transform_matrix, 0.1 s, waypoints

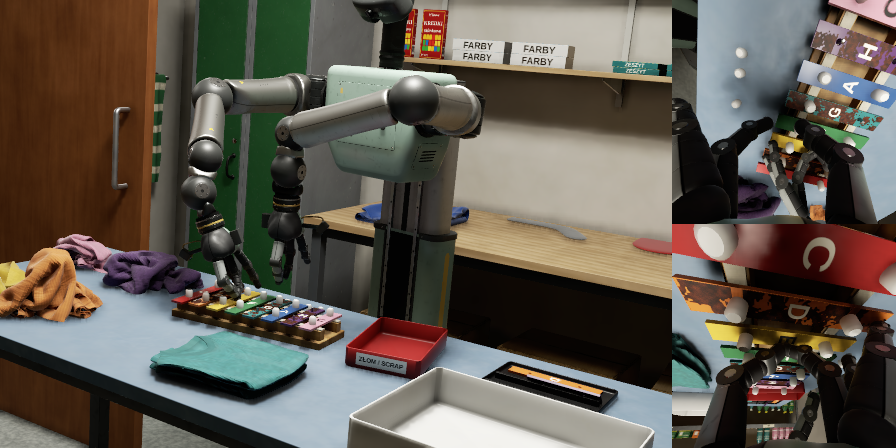R 567 45 860, -20 37 -91, -87 -49 -1, 0, tips 0 -6 141, 23 94 136, 0 4 144, -23 78 145. L 474 89 902, -4 -2 -100, 90 44 -5, 24, tips 0 22 145, 23 -101 131, 0 -20 147, -23 -102 129. Base. Camera 1764 1395 1380, -73 -66 -19, -68 73 8
right matrix: 0.449 -0.871 -0.197 0.567 -0.787 -0.491 0.374 0.045 -0.423 -0.013 -0.906 0.860; gripper: 0.000; thumb: 0.000 -0.006 0.141; index: 0.023 0.094 0.136; middle: 0.000 0.004 0.144; ring: -0.023 0.078 0.145
left matrix: -0.439 0.897 -0.041 0.474 0.898 0.439 -0.025 0.089 -0.004 -0.048 -0.999 0.902; gripper: 0.024; thumb: 0.000 0.022 0.145; index: 0.023 -0.101 0.131; middle: 0.000 -0.020 0.147; ring: -0.023 -0.102 0.129
base: 0.000 0.000 0.000

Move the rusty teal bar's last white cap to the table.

right matrix: 0.434 -0.876 -0.209 0.562 -0.795 -0.482 0.369 0.042 -0.424 0.006 -0.905 0.842; thumb: 0.000 0.028 0.116; index: 0.023 0.089 0.140; middle: 0.000 -0.047 0.092; ring: -0.023 0.079 0.145
left matrix: -0.470 0.882 -0.042 0.491 0.883 0.469 -0.025 0.103 -0.002 -0.048 -0.999 0.897; gripper: 0.025; index: 0.023 -0.102 0.130; ring: -0.023 -0.101 0.130
base: 0.000 0.001 0.000
